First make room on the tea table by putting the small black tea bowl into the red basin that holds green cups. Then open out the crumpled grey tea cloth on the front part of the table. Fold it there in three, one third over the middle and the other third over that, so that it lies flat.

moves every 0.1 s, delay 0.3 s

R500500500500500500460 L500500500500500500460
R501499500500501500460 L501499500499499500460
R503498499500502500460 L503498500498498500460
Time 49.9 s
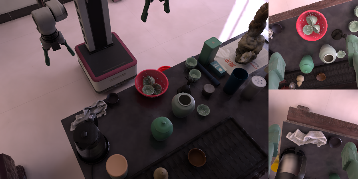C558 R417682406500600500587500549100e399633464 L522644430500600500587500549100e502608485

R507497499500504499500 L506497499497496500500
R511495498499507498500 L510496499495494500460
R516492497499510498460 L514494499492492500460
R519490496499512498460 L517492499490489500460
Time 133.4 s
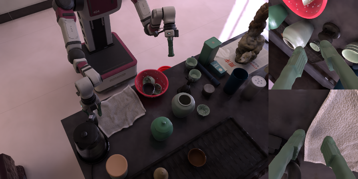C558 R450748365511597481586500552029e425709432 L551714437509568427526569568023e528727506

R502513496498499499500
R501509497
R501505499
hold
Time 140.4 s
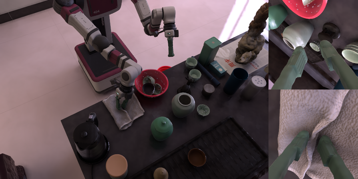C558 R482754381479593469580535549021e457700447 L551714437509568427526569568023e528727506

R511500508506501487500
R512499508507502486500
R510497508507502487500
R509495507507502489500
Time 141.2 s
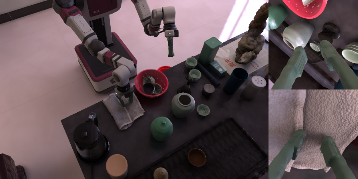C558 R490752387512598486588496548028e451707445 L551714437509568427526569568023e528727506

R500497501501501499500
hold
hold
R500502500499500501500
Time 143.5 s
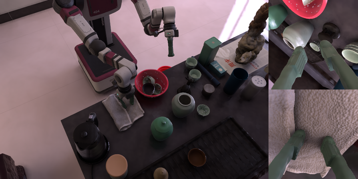C558 R491757386510598481587500549028e452707446 L551714437509568427526569568023e528727506

R492501488
R494501491
R496501494499500500500
hold
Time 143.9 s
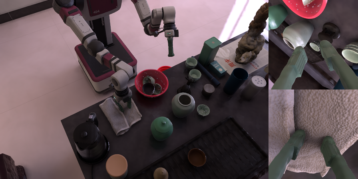C558 R488757380511597480587500549028e450705443 L551714437509568427526569568023e528727506

hold
hold
hold
hold
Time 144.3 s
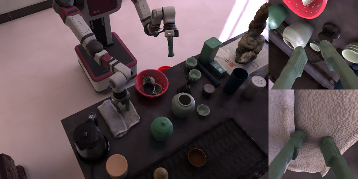C558 R486757377511597479587500549028e449705442 L551714437509568427526569568023e528727506

R500498500
R501495501
R503492503501501499500
R506489506
R510489510501501500500
R513492513502501500500
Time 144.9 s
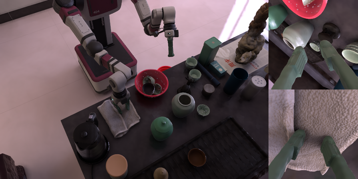C558 R486755378511597479587500549028e449705442 L551714437509568427526569568023e528727506

R514494513503502499500
R513496512
R510498510502501499500
R506499506
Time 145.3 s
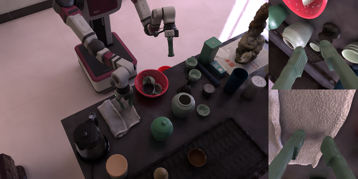C558 R491751382512598481588498547028e451704443 L551714437509568427526569568023e528727506

hold
R500500501
hold
hold
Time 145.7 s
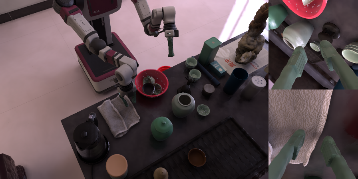C558 R494750386513598483589496545028e453703445 L551714437509568427526569568023e528727506

R501503500
R502506500499499501500
R503508500498498502500
R503511500498498502500
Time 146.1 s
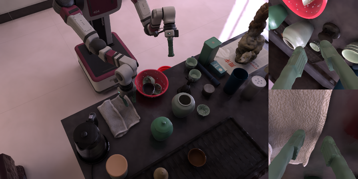C558 R494751386513598483589496545028e453704445 L551714437509568427526569568023e528727506

R503511500498498501500
R502510499
R501507499
R501503500
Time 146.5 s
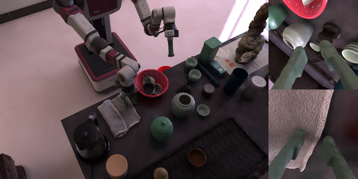C558 R496755386511598482588499548028e455703446 L551714437509568427526569568023e528727506

hold
R500503500
hold
hold
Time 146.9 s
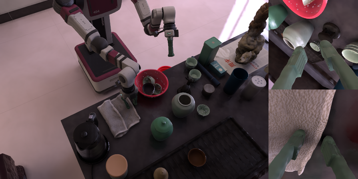C558 R496757385511598481588500548028e455702446 L551714437509568427526569568023e528727506

hold
R500503500
R500504500
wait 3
R500504500500500500472
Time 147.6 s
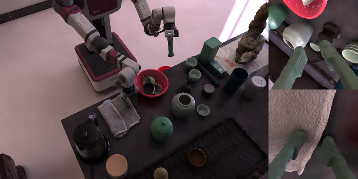C558 R496757385511597480588500548028e456702446 L551714437509568427526569568023e528727506

hold
hold
R500504501501500499500
hold
hold
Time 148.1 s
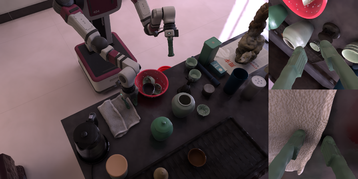C558 R496757385510597480588501548028e456702446 L551714437509568427526569568023e528727506

hold
R499504500
hold
R500504500
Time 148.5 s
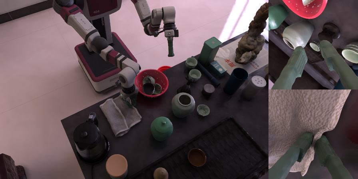C558 R496757385511597480587500548005e455702446 L551714437509568427526569568023e528727506

hold
R500505500
hold
hold
